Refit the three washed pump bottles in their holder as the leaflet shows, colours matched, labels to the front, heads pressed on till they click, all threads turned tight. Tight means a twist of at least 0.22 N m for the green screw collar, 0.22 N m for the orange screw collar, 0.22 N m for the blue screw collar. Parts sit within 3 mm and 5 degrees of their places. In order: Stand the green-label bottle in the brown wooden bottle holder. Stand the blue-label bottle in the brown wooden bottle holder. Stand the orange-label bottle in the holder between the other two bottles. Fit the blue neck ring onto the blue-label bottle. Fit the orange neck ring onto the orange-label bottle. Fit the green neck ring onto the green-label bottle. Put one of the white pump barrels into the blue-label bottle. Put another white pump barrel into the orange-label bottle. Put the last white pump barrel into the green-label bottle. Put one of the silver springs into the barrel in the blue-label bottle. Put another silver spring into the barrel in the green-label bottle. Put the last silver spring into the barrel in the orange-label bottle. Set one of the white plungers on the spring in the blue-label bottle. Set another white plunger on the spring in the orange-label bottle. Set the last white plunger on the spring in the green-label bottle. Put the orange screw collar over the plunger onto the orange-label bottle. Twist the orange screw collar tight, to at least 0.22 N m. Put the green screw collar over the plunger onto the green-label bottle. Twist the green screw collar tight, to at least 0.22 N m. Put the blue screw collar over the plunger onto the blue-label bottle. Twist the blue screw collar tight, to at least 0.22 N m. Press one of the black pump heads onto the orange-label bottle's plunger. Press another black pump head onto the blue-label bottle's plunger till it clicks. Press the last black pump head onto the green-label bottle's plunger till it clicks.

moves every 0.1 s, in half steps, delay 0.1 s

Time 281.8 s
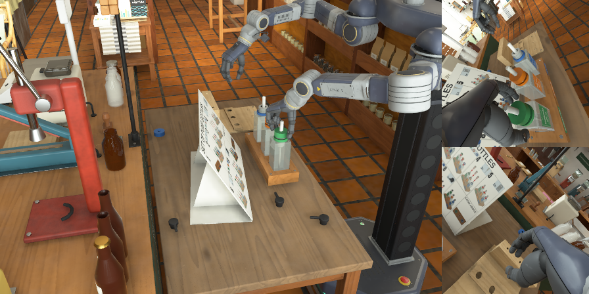C531 R512660643500600500411500455023t515528624i524566625m507566625r490540566l479539559e595605706 L548673556497600497553499415060t515491624i524416625m507416625r490460566l478460559e610603476

L504500501500442500500e489484513
L503498503500440500500e485514505
L502498501500440500500
L500498500499432502500
L500498500499416502500
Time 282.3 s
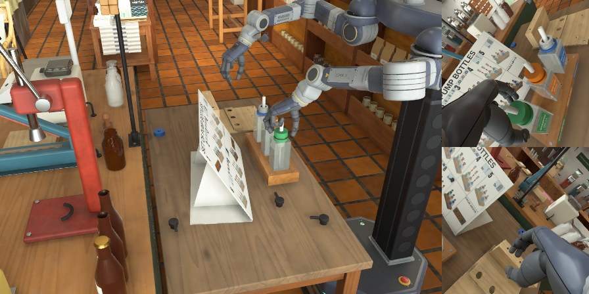C531 R512660643500600500411500455023t515528624i524566625m507566625r490540566l479539559e595605706 L549673556499600495592499461060t515491624i524416625m507416625r490460566l479461560e607597479

L499498502499406502500e434508559
L499498502500400500500
L499498502500400500500e432512584
L502500501500408500500
L503500499498422499500
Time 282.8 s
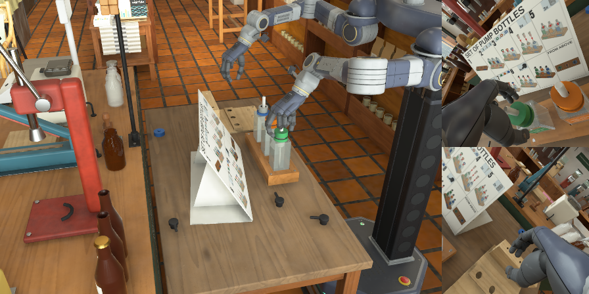C531 R512660643500600500411500455023t515528624i524566625m507566625r490540566l479539559e595605706 L548672557502600497588500547060t515491624i524416625m507416625r490460566l479461560e591600495

L503500499498440499500e470518549
L503500499498458499500
L504500499500480500500
hold
L503498497
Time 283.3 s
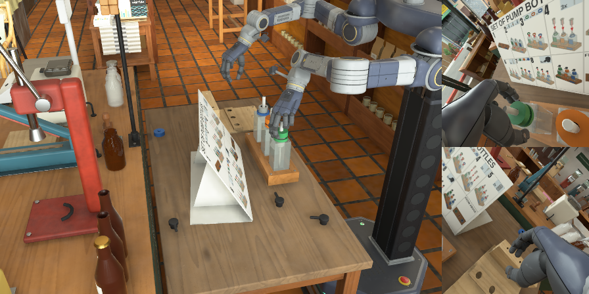C531 R512660643500600500411500455023t515528624i524566625m507566625r490540566l479539559e595605706 L549673557503600498562500579060t515491624i524416625m507416625r490460566l479461560e584604506

hold
Lt500493500i500507500m500507500
L502502501t500488500i500512500m500512500
Lt499488500i500512500m500512500
Lt499491500i500505500m500505500
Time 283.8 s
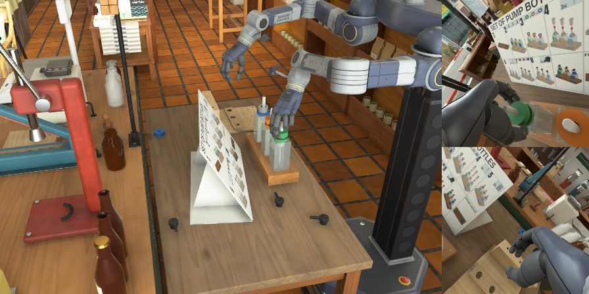C531 R512660643500600500411500455023t515528624i524566625m507566625r490540566l479539559e595605706 L548673557503600497562500579043t515483624i524425625m507424626r490460566l479461560e584604506

Lt500500499
Lt501489498i499505499m500507498r500500498l500500498
Lt502479495i499511498m499512496r500500497l500500497
Lt502474493i498513497m499514495
L503498499500508500500r500500497l501500497
L503498499500526500500t502473493i498514497m500515495r500500497e510486484
L503498497500548500500l501499498
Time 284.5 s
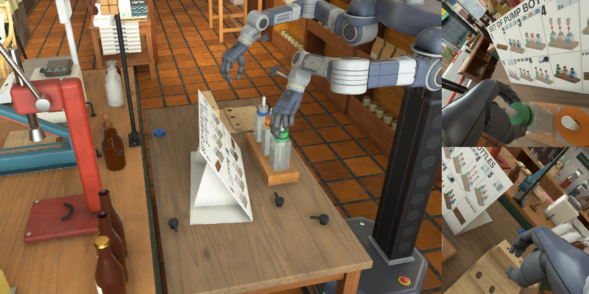C531 R512660643500600500411500455023t515528624i524566625m507566625r490540566l479539559e595605706 L548673557503600497564500577038t516480624i523428625m506427625r490460563l479461556e584604506

L505498498501568498500r500500497l500500498
L505500498503582499500e546484432
L503500497502590501500r500499497l500500498
L505500498500592500500e563488425
L505500498501594498500
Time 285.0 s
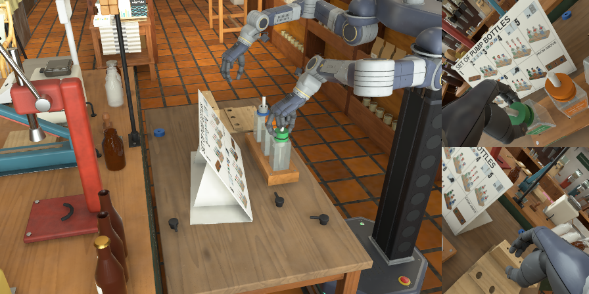C531 R512660643500600500411500455023t515528624i524566625m507566625r490540566l479539559e595605706 L549673557501600495599500513038t516480624i523428625m506427625r491459558l479461553e594600491

L503500497503592499500t500473493r499499498l500499499e566490441
L503500497503584499500
L503500497503574499500e532480482
L501500496503564499500m500514496r500498499l500499499
L499500497500556500500
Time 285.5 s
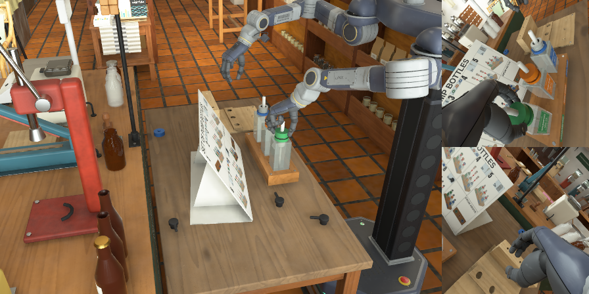C531 R512660643500600500411500455023t515528624i524566625m507566625r490540566l479539559e595605706 L549673556498600496579499438038t516480624i523428625m506427625r490458556l478459552e608596479

L501500498500554500500
L503498499500554500500
L503498499500554500500e492560497
L503498499500554500500
L503498499500556500500e481546510
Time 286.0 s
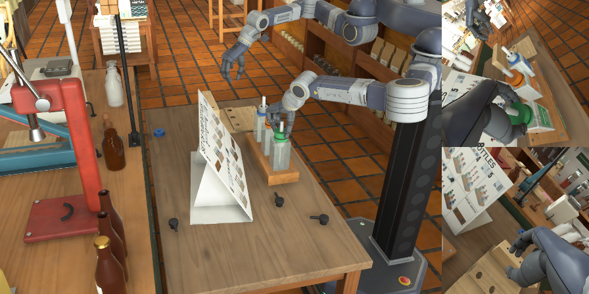C531 R512660643500600500411500455023t515528624i524566625m507566625r490540566l479539559e595605706 L549673556496600498543500410038t516480624i523428625m507427625r490457556l478459551e610608475

L503498499500556500500
L500500500500554500500
L500500500500548500500e470520525
L503498499500534500500
L503498499499522502500
